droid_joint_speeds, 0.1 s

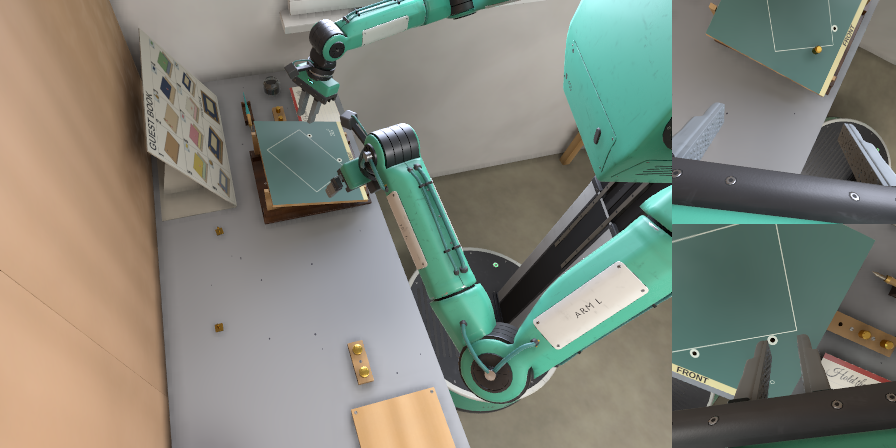R joints 32 42 -43 89 53 -71 -19, 629 -299 142, 25 19 -95, 74 -67 7, 26. L joints 38 23 -55 112 45 -86 5, 515 2 258, 21 -37 -91, -87 -50 1, 110. Torso joints 854. Base. Camera 588 581 1019, -4 -53 -85, -100 0 4

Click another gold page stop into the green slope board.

[0.25, -0.11, 0.11, -0.64, 0.04, -0.10, 0.11, 0.77, 0.00, 0.00, 0.00, 0.01, 0.00, 0.00, 0.00, 0.00, 0.000, 0.000, 0.000, 0.00]
